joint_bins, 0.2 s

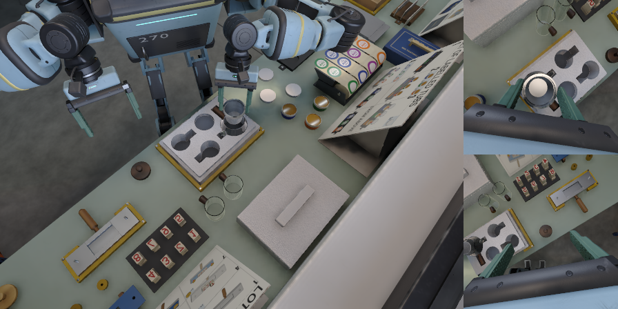R joints 123 49 -63 131 -94 103 69, 446 -187 237, 41 7 -91, 18 -98 0, 110. L joints 116 43 -73 137 -105 94 68, 423 127 151, 36 -15 -92, -37 -93 1, 65. Torso joints 342. Base. Camera 878 -17 818, -42 13 -90, 27 96 1

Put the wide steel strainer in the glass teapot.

128 128 128 128 128 128 128 255 126 129 127 128 126 127 127 137 128 128 128 128
